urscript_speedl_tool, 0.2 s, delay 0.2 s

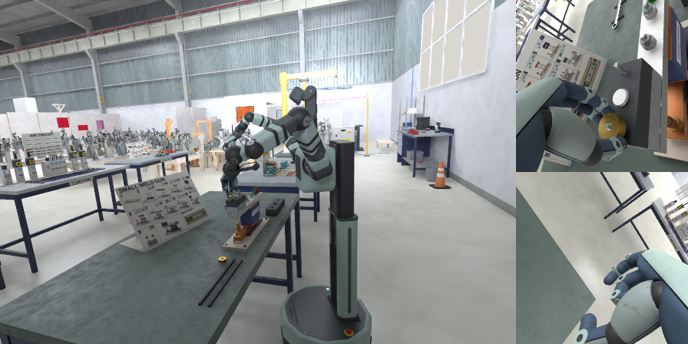R -200 204 1800, 0 100 0, -99 0 15, 26, tips 13 13 91, 13 66 91, 5 37 62, -8 34 55. L -122 293 1036, 0 100 -1, 45 -1 -89, 22, tips 12 -22 104, 20 -57 105, 5 -56 105, -8 -36 47. Base. Camera 518, -1 19 98, 100 6 0

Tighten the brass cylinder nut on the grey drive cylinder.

speedl(in_tool([0.000, 0.000, 0.000, 0.00, 0.00, 0.00]), a=5) # right
rq_move(173) # right
set_thumb([0.000, 0.000, 0.000]) # right
set_index([0.000, 0.000, 0.000]) # right
set_middle([0.000, 0.000, 0.000]) # right
set_ring([0.000, 0.000, 0.000]) # right
speedl(in_tool([-0.003, 0.005, 0.000, -0.03, -0.01, 1.99]), a=5) # left
rq_move(234) # left
set_thumb([0.000, 0.000, 0.000]) # left
set_index([0.000, 0.000, 0.000]) # left
set_middle([0.000, 0.000, 0.000]) # left
set_ring([0.000, 0.000, 0.000]) # left
set_base([0.000, 0.000, 0.00])
